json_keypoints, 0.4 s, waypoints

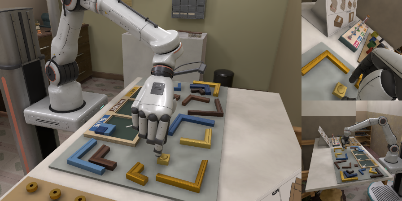R 619 -318 64, -1 -3 -100, 6 -100 3, 23, tips 22 35 176, 22 98 178, 9 61 105, -14 57 94, -30 55 84. Base. Camera 767 -878 472, -28 86 -42, 95 31 0
{"arm": {"points": [619.7, -314.6, 184.1, 617.3, -297.1, 63.5, 619.8, -339.9, 64.9], "thumb": [21.6, 35.4, 176.0], "index": [21.7, 97.7, 178.0], "middle": [8.8, 61.4, 105.2], "ring": [-14.0, 57.1, 93.5], "little": [-29.9, 55.4, 84.3]}, "base": [0.0, 0.0, 0.000]}

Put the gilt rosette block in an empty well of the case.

{"arm": {"points": [630.0, -318.6, 180.9, 629.4, -301.3, 60.1, 632.1, -345.6, 61.9], "thumb": [21.7, 34.1, 176.2], "index": [21.5, 98.3, 178.0], "middle": [8.7, 61.6, 105.9], "ring": [-14.2, 57.1, 94.1], "little": [-29.4, 55.4, 84.5]}}
